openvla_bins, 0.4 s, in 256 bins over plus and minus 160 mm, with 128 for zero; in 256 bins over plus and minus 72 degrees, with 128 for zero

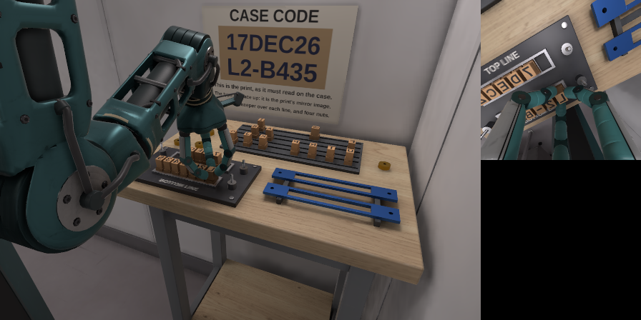R -59 17 587, 13 87 47, 16 45 -88, 17, tips 0 -16 153, 13 7 152, -16 9 153. Base. Camera 354, -1 -87 -50

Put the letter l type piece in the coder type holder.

128 128 128 128 129 128 28 128 120 130 133 130 130 119 134 132 128 128 128
